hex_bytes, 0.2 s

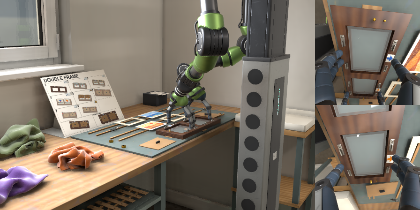R 208 449 1878, 9 99 13, -82 0 58, 112, tips 0 -65 145, 12 64 146, -12 64 146. L 109 451 1737, 8 99 11, -82 0 58, 112, tips 0 65 145, 12 -65 147, -12 -64 146. Base. Camera 508, 0 21 98, 100 0 0

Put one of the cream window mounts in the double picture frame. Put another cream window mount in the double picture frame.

7F18007B57FD9007FF1C08008008008008008008008008007ED8017B07FF8CF8021C6800800800800800800800800800800800800
